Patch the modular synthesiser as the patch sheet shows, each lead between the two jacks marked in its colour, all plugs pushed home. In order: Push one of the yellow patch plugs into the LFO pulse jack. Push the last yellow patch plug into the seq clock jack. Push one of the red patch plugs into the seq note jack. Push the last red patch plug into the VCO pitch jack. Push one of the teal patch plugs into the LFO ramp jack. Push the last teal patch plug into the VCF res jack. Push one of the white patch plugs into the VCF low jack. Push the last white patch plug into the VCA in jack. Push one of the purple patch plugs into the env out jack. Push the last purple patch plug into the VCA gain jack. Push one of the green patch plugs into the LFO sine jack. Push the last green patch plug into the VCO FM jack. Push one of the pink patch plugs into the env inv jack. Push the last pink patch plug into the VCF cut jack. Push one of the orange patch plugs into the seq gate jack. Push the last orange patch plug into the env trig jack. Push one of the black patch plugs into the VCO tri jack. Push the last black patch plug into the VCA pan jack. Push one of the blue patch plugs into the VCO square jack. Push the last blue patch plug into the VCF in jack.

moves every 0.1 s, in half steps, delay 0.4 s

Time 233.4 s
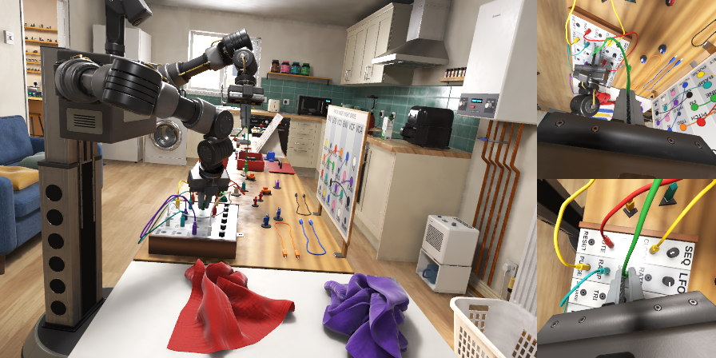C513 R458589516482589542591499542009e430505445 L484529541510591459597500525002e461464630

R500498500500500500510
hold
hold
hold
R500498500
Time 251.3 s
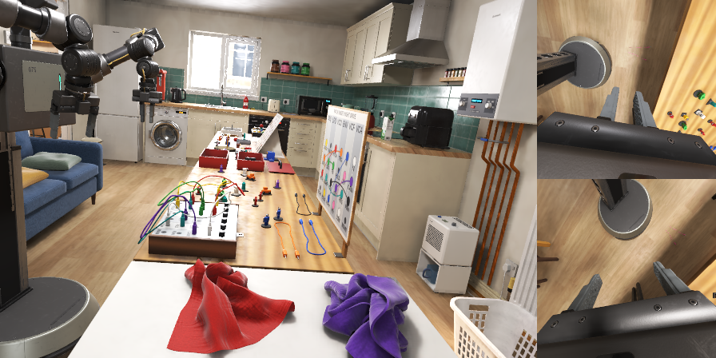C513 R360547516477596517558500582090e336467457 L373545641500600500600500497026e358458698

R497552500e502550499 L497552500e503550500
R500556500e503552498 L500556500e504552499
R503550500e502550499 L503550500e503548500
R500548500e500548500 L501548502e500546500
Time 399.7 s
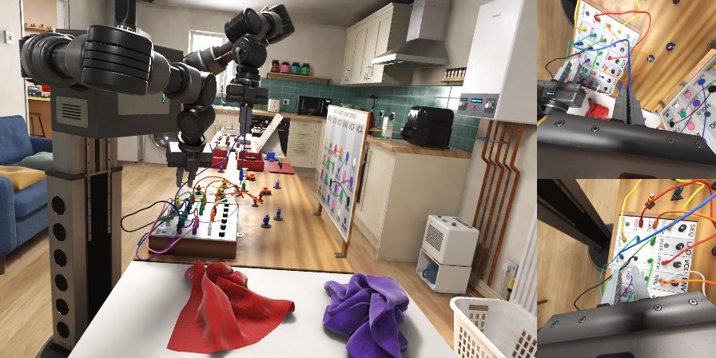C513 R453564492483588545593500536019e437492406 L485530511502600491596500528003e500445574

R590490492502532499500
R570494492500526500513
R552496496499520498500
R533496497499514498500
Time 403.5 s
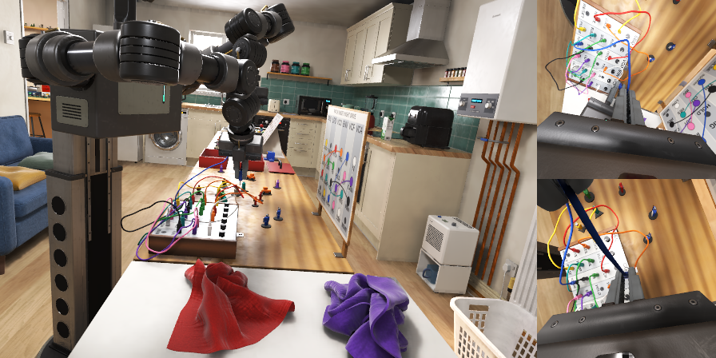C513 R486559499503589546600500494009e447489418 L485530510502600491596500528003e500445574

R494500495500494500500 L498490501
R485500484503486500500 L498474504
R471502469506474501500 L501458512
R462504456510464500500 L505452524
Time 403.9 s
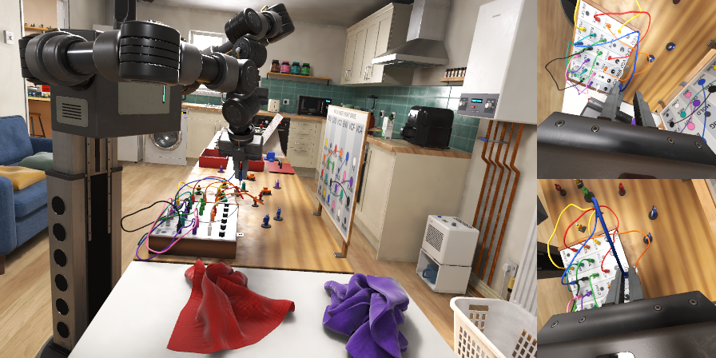C513 R486559499503589546600500494009e447489418 L485530510502600491596500528026e500445574

R452508446513456500500 L515474544
R444512437514448502500e468494464 L529516568503500500500
R448522442511452504500 L541552587
R462536456508462504500 L545568596504500502500e529542578
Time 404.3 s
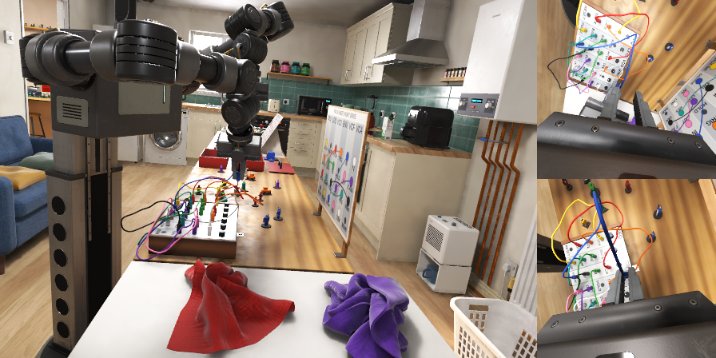C513 R483560495497588548600500505009e444489414 L486525512502600491596500528026e499441578

R475544474505476504500 L545566596504500502500
R485538484504486502500 L543564593
R490524490501492502500 L539556584503500500500
R496512495 L532548571503500500500
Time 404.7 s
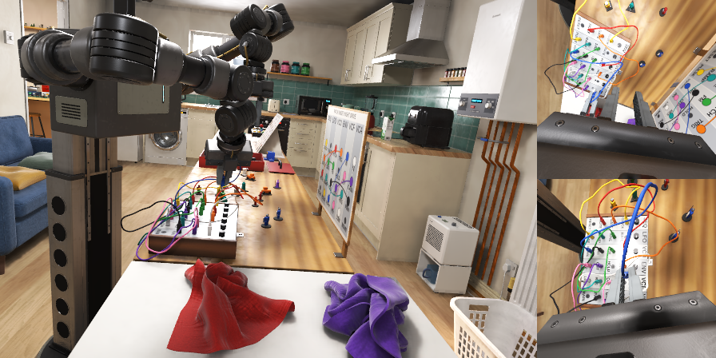C513 R473563484481583552593499536009e439490408 L491528525502600493596500528026e503446591

L524538555
R500500500 L517528539
L511518524502500499500
L506506511
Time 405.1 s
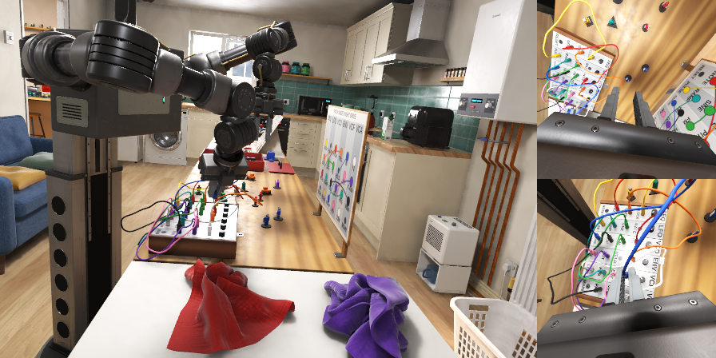C513 R470569480474582552590500545009e439492409 L499540542501600494596501528026e507455606

hold
hold
hold
R498516501
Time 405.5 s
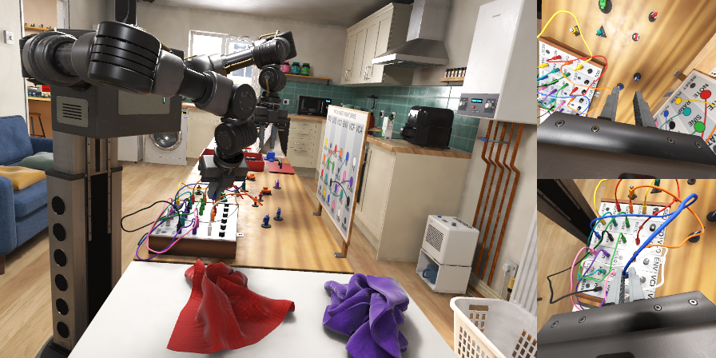C513 R470569481474582551589500545009e439492409 L502546549501600495596500528026e507458611

R498536501
R498554501
R500560500500500497500
R498554501
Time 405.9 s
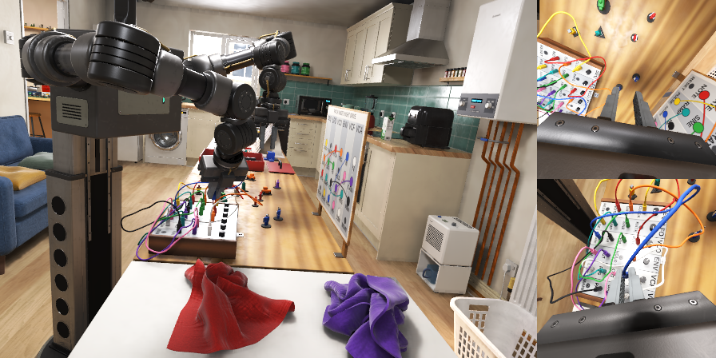C513 R470570481474582551589500545009e439493409 L503545550501600495596500528026e507458611

R498542501
R498522501 L498500501
R500510500
hold
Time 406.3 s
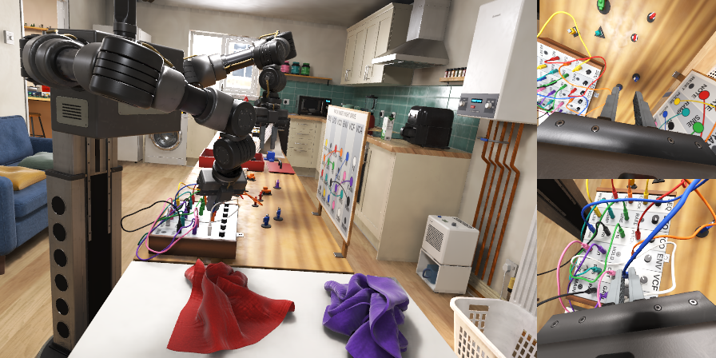C513 R470581481475582552589499545009e440500410 L503545549501600496596500528026e507458611

hold
hold
R500504500
R500508500501500502500
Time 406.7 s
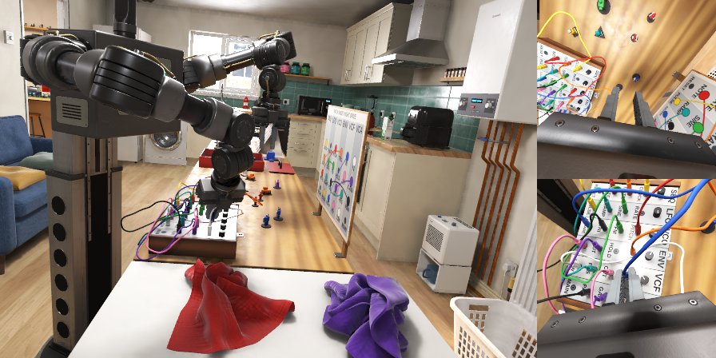C513 R470584481475582551589499545009e440502410 L503546550501600495596500528026e507458611

R500512500
R500512500
R500514500
R497516500
R497518500
R500518500
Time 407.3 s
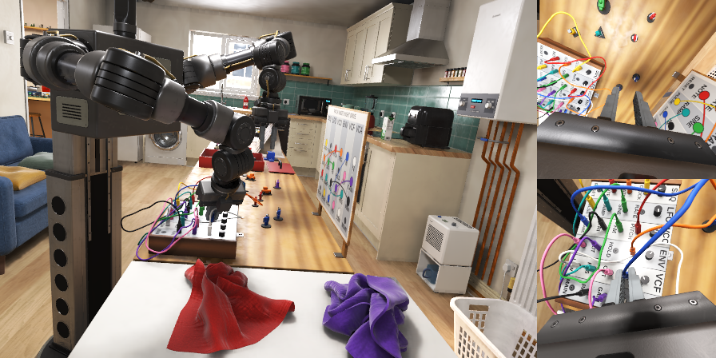C513 R470585481474582552589500545009e441503411 L503546550501600495596500528026e507458611

R500522500
R500524500
R500524500
R500522500
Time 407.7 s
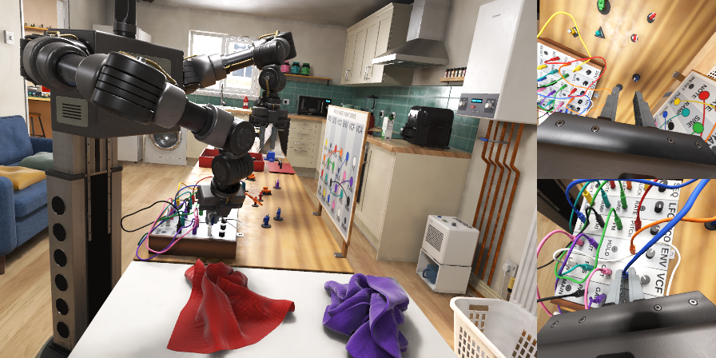C513 R470588481475582552589499545009e441505411 L502545550501600495596500528026e507458611

hold
hold
R500512500
R500504500
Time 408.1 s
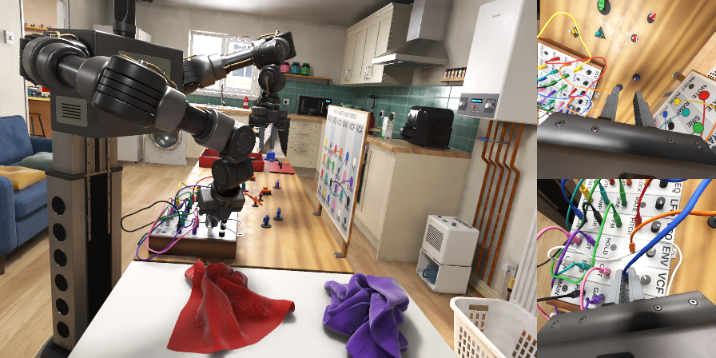C513 R470589481474582552589499545009e441506412 L502545550501600495596500528026e507458611

R500502500
hold
hold
R500502500500500500510
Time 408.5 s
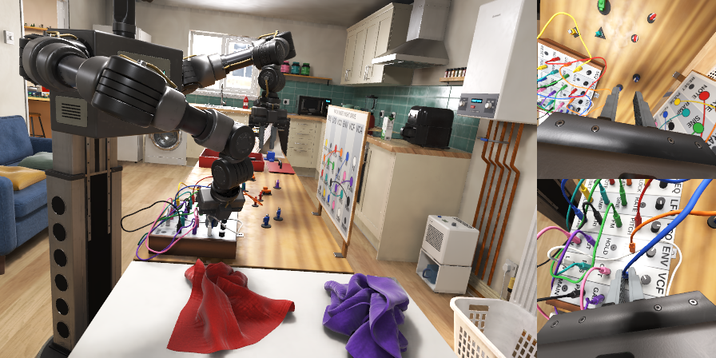C513 R470589481474582552589500545009e441506411 L502546550501600495596500528026e507458611

hold
hold
hold
R499498498
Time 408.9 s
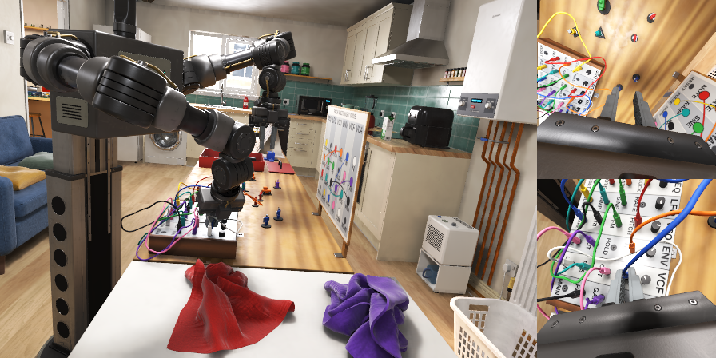C513 R470589481474582552589500545009e441506411 L502545550501600495596500528026e507458611

R503486490
R507472482
R513456475e493460490
R515442471
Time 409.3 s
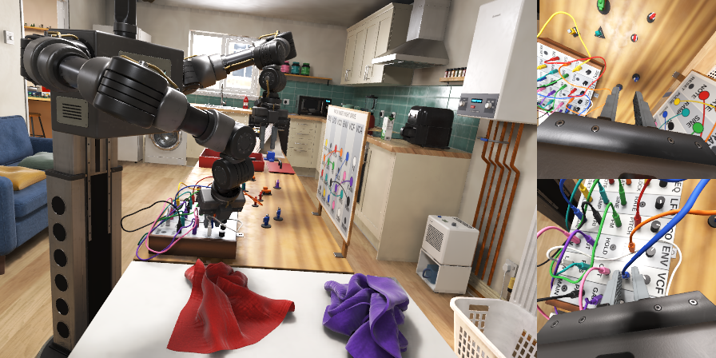C513 R470590481474582552589500545019e441506412 L503545550501600495596500528026e507458611

R516424468
R513412468499502498500
R505406461491504494500
R497412452481506492526
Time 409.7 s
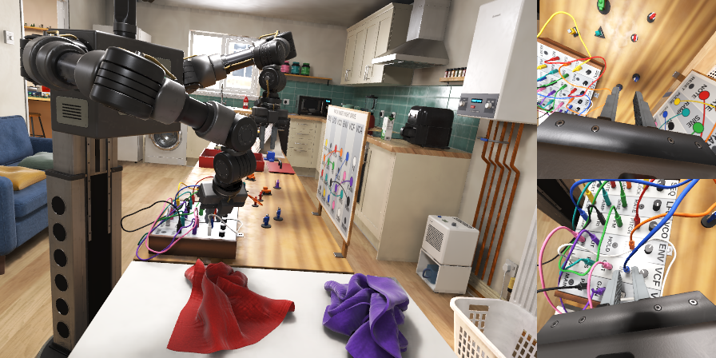C513 R472582477474582552589500545019e440499410 L503545550501600496596500528026e507458611

R486426445474508489500
R480444447470510487540
R480464457473510491540
R486476468480506493531
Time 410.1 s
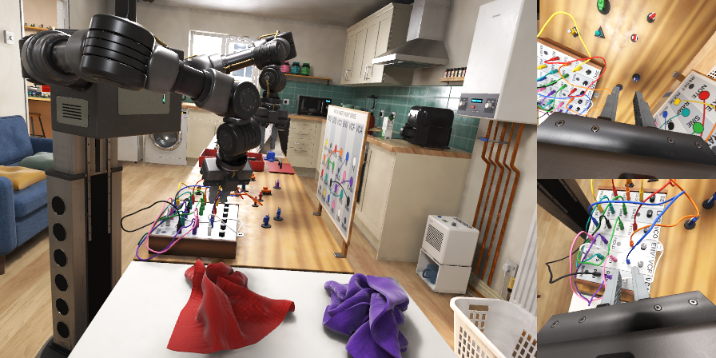C513 R473565469478585548590499543019e436487405 L503546550501600496596500528026e507458611

R495488484489504498500
R498494494
hold
R500500500
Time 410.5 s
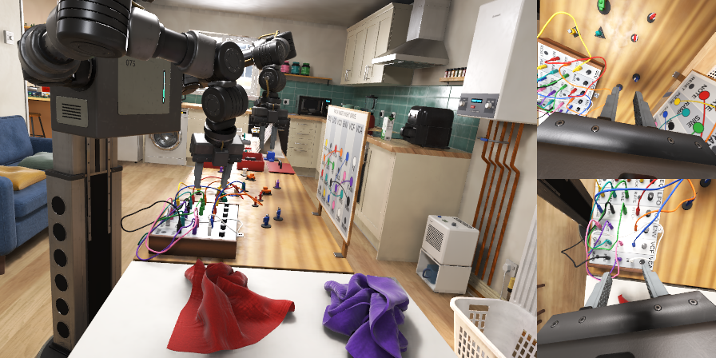C513 R470557460487593533593500537067e430477402 L502545550501600495596500528026e507458611

hold
hold
hold
hold
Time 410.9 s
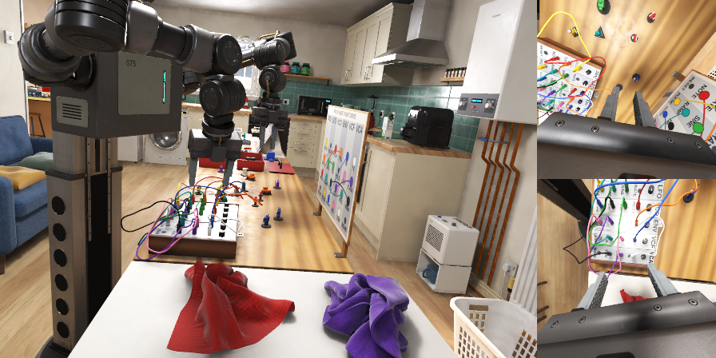C513 R470556460487594532593501536069e430476402 L503546550501600495596500528026e507458611

hold
hold
hold
hold
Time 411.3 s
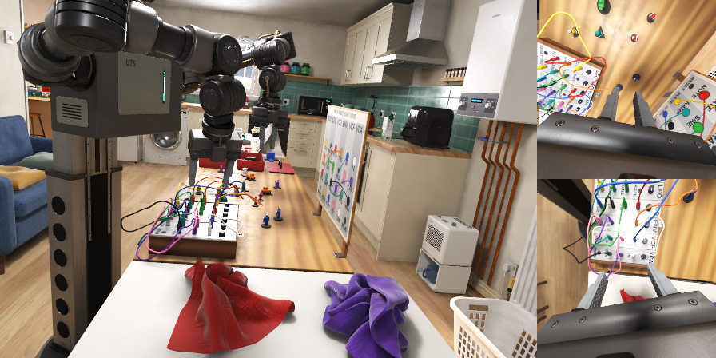C513 R470556460487594532593501536069e430476402 L503545550501600495596500528026e507458611

hold
hold
hold
hold
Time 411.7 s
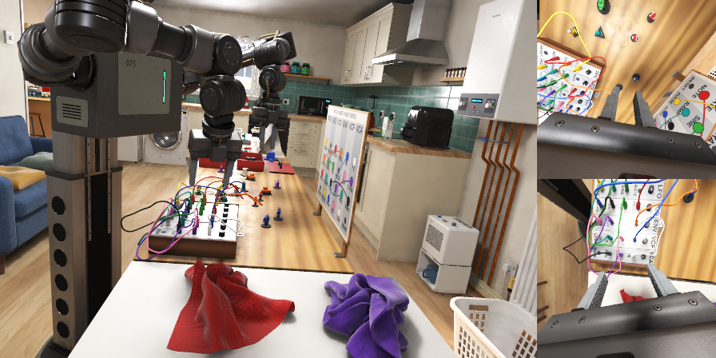C513 R470556460487594532593501536069e430476402 L503545550501600495596500528026e507458611

done
